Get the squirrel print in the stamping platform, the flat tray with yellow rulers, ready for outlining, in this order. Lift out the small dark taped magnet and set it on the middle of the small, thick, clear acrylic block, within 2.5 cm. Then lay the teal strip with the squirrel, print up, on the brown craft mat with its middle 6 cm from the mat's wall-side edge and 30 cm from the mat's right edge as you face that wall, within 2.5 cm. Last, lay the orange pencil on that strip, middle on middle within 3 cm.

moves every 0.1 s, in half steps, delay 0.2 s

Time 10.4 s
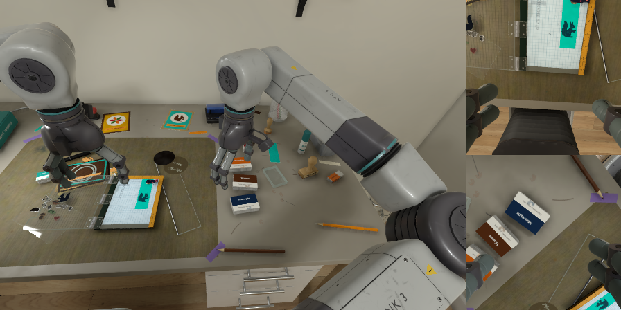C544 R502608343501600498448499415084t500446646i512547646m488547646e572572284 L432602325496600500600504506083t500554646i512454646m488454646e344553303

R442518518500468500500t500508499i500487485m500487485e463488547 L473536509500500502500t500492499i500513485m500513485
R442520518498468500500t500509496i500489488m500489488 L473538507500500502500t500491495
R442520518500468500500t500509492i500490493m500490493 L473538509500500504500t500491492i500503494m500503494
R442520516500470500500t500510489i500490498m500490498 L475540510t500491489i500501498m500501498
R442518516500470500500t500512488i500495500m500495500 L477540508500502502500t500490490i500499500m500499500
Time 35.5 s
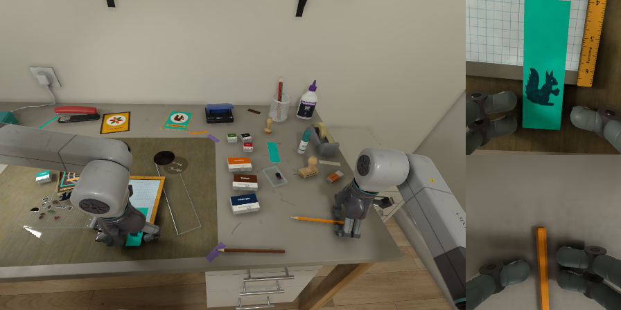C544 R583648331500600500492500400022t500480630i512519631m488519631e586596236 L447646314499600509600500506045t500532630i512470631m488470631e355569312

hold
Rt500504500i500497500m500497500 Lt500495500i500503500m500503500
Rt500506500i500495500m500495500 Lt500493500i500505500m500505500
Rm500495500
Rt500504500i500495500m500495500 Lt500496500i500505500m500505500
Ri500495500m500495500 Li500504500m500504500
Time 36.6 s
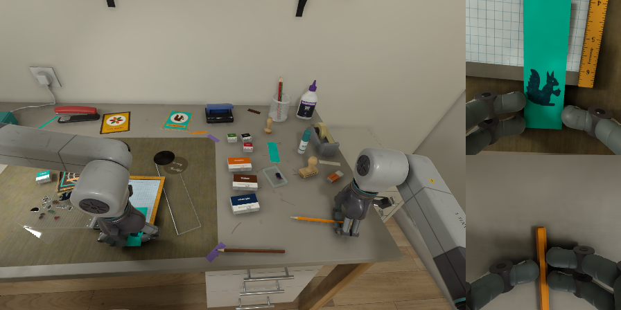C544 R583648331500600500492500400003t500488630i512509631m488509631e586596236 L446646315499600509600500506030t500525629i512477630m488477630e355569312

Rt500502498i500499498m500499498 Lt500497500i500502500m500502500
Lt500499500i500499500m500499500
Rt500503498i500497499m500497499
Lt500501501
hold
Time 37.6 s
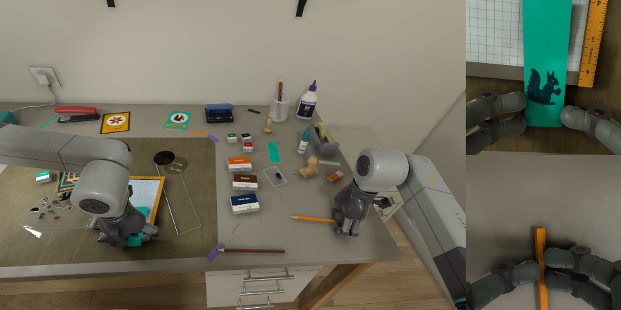C544 R583648331500600500492500400002t500489629i512508630m488508630e586596236 L447646315499600509600500506029t500523630i512478630m488478630e355569312

R498478498 L500496498t500498500i500502500m500502500
R498470498i500499500m500499500 Lt500499500i500501500m500501500
R494458499 L498494498t500499500i500501500m500501500
R488450503 L498492498
R473448511 L498490498
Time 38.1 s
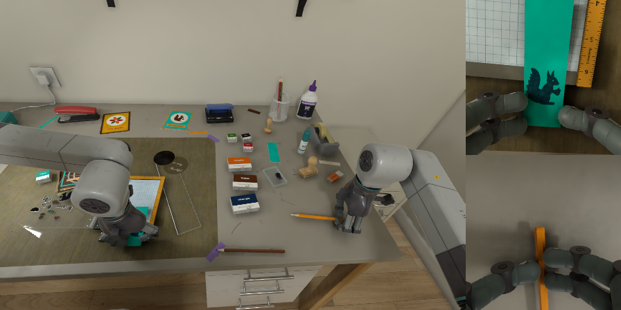C544 R583642331500600500492500400002t500489629i512508630m488508630e586595237 L447646315499600509600500506026t500521629i512479630m488479630e355569312

R458450520m500498499 L498486498i500501500m500501500
R443460527500498500500 L498480500
R437472530 L496472502
R431482531 L491464513498508498500t500498499
R430488533 L485460529498518498500
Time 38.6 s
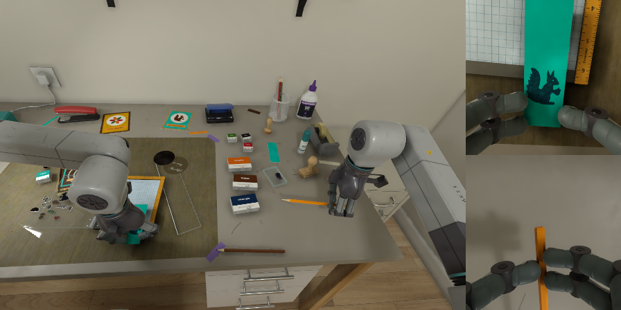C544 R572632337500600500493500400002t500489629i512508630m488508630e586591245 L446642315499600509600500506025t500521629i512479630m488479630e354567312

R431494531500498500500 L475468546498528500500
R428496533 L470474561496534502500
R431498531 L467484569496536502500
R430496533 L465490573498538500500
R430496533 L465496571498540500500
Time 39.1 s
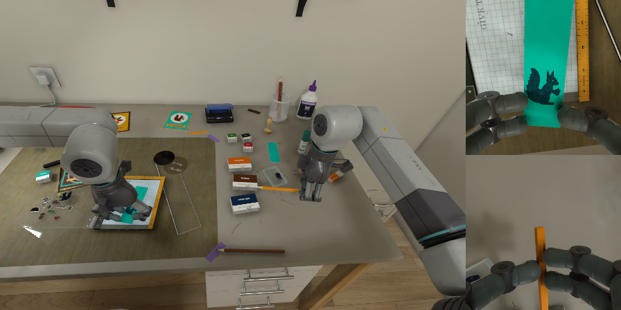C544 R552631347500600500494500400002t500489629i512508630m488508630e584587258 L440635330501600506597500477025t500521629i512479631m488479631e347569310

R430496533502498502500e482478563 L465496571498540502500
R431496531 L465498571498538502500e496512502
R433494532 L467498569498538502500
R433496532500500500500 L467496569498538502500
R431496531500498500500 L465498571498538502500
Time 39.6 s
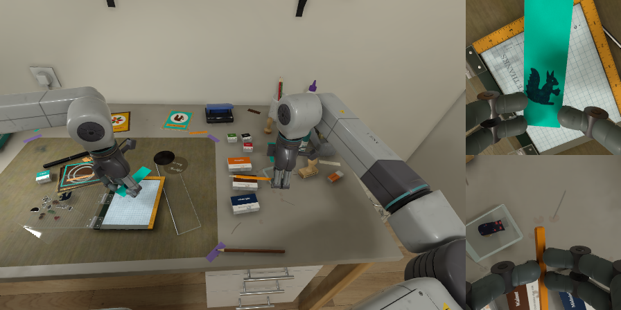C544 R536631355500600500495500400002t500489629i512508630m488508630e580582272 L432635348502600503585500448025t500521629i512479631m488479631e344572310

R431498531 L465498571498538502500
R431496531 L467496571498538502500
R433496532 L467496569500538502500
R433496532e456482560 L467496569500538502500
R431498531502498500500 L465498569500538504500
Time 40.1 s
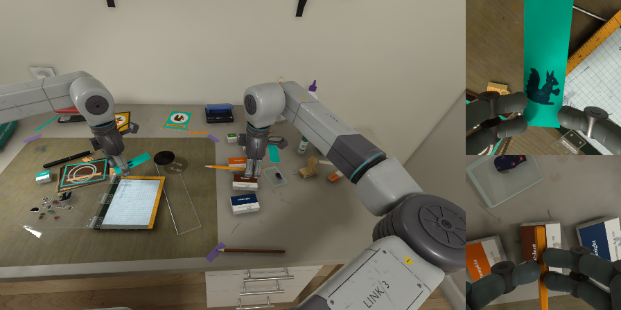C544 R518631365500600500496500400002t500489629i512508630m488508630e572579287 L423635367500600499562499422025t500521629i512479631m488479631e346576312

R430496533 L465498569500538504500
R431498531 L465502569500540504500
R430496533500498500500 L467504569500540504500
R433496532 L467512567500538504500
R433496530 L470518563502536502500
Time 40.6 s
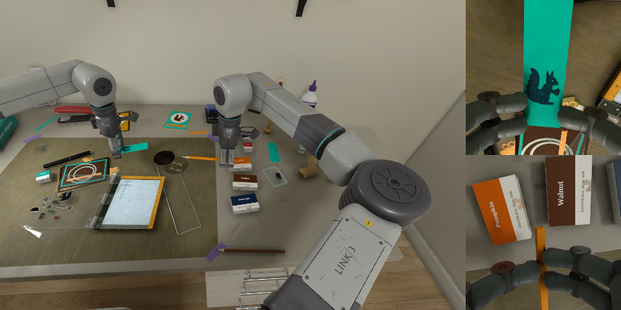C544 R499631374500600500497500400002t500489629i512508630m488508630e560576301 L414636386497600498531499405024t500521629i512479631m488479631e356578314

R433498530t500501500i500498499 L475530550502532502500
R435496530 L483536532502524502500
R443496525502498500500 L490536515502514502500
R456496518 L494528503
R471496511 L498518498
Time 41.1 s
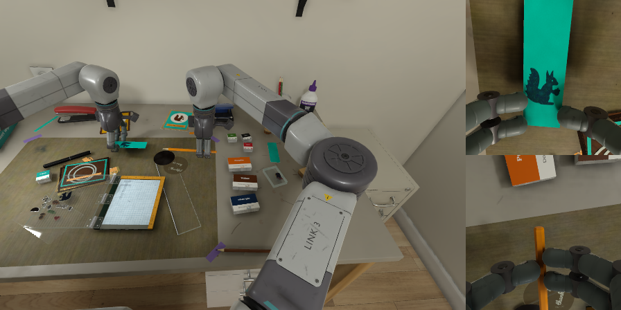C544 R483631382500600500498500400002t500489629i512507630m488507630e546575312 L409644398494600499507499400024t500520629i512479631m488479631e365583316

R479496508 L498510496
R490498503 L498502496
hold
hold
L498498496
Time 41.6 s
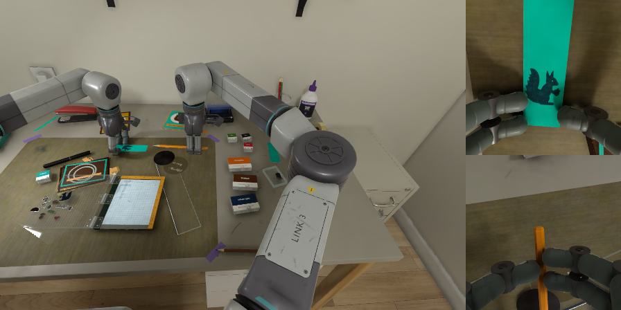C544 R478631385500600500498500400002t500489629i512507630m488507630e542575314 L409647399494600500507500400024t500520629i512479630m488479631e365585316

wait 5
Lt500500499
Lt500505501i500496501m500496500
Lt500510501i500491501m500491500
Lt500512502i500490501m500490500
Li500492500m500492500
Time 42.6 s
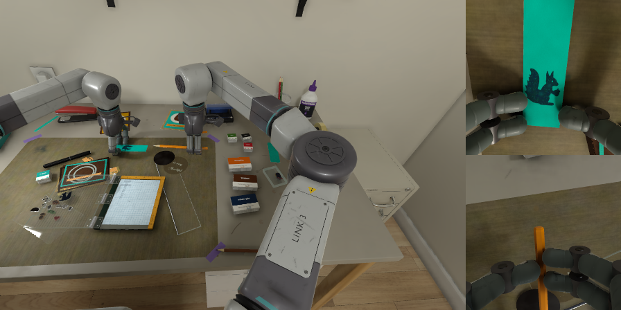C544 R478631385500600500498500400002t500489629i512507630m488507630e542575314 L409647399494600500507500400032t500525630i512476631m488476631e365585316

Li500494500m500496500
Li500497500
Li500499500
Lt500500499
Li500501500
Lt500498500i500502500m500501500
Lt500499500i500501500m500500499
Lm500500499
L498490496t500502500i500498501m500499501
L498474496m500499501
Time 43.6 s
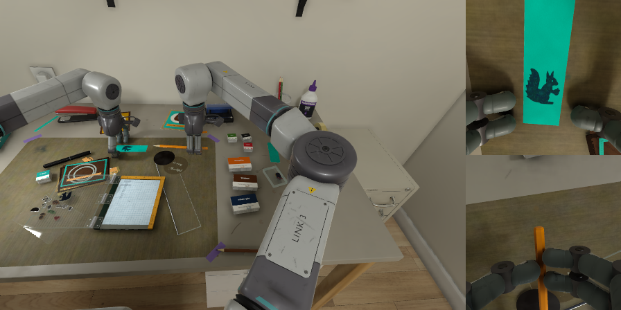C544 R478631385500600500498500400002t500489629i512507630m488507630e542575314 L409647399494600500507500400046t500532630i512469631m488469630e365585316

R494496499 L493452493t500501500
R486498501 L483432486
R469500505e464498519 L462426474
R455500512 L440436458
R438500516 L421452448
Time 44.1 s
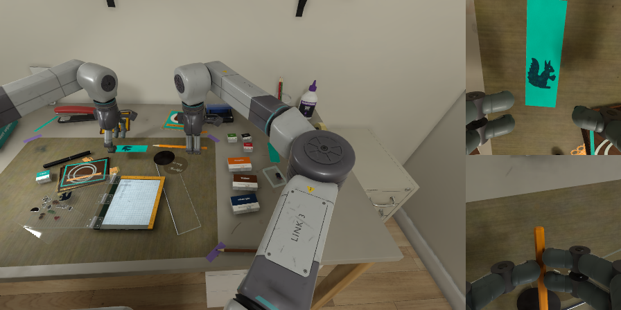C544 R476631385500600500498500400002t500489629i512507630m488507630e539575315 L407637397494600500507500400049t500533630i512467631m488468631e359578315

R424504519 L411466441
R417504522 L413476443e411488465
R415502522 L419478446e421490462
R417504522 L436482454e441494468
R417504522 L457486468498500500500
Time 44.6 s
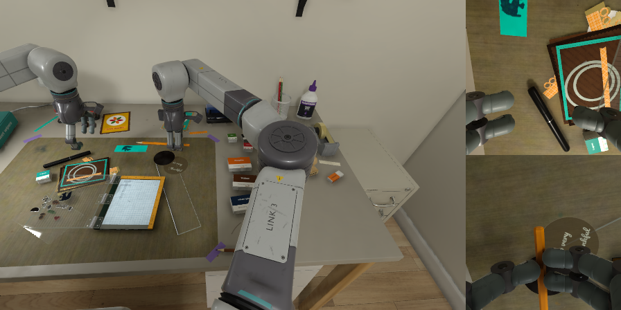C544 R458633391500600500498500400002t500489629i512507630m488507630e521575322 L386627384494600500507501400049t500533630i512467631m488468631e333573305

R419512522 L476492482
R419518522
R432528519
R444536515
R463542508
